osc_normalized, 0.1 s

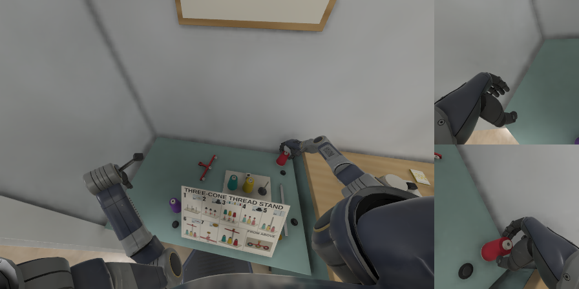R 536 -508 100, 0 1 -100, 97 26 0, 46, tips 15 15 124, 24 76 125, 6 77 125, -10 40 66, -21 39 59. L 422 318 256, 0 0 -100, -76 -64 0, 50, tips 15 -15 124, 21 -79 126, 4 -79 125, -12 -80 122, -27 -82 109. Base. Camera 108 -14 823, 61 -10 -78, -16 -99 0

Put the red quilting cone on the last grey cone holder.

[0.005, 0.002, -0.007, 0.000, 0.000, 0.000, 0.21, 0.000, 0.008, 0.000, 0.000, 0.000, 0.000, 0.000, -0.012, 0.000, 0.000, 0.000, 0.000, 0.000, 0.000, 0.000, 0.000, 0.000, 0.000, 0.000, 0.000, 0.000, -0.04, 0.000, 0.000, 0.000, 0.000, 0.000, 0.000, 0.000, 0.000, 0.000, 0.000, 0.000, 0.000, 0.000, 0.000, 0.000, 0.000, 0.000, 0.000]
